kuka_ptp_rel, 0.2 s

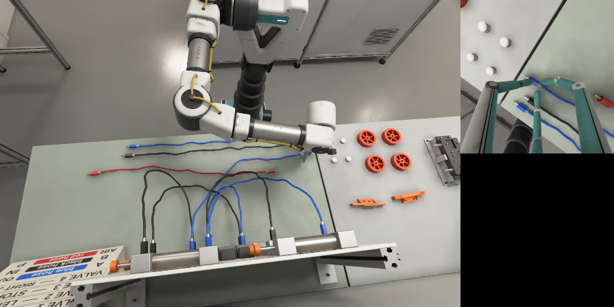R joints 93 6 -92 92 -89 78 -18, 410 197 21, -4 18 -98, 23 -96 -18, 24, tips 0 -18 199, 16 10 199, -16 9 200. Torso joints 292. Base. Camera 797 -125 904, -38 3 -93, -6 100 6

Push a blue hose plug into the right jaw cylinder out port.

PTP_REL {A1 -0.06, A2 -0.59, A3 -0.03, A4 -0.64, A5 -0.02, A6 -0.01, A7 -0.04}
GRIP(25.2)
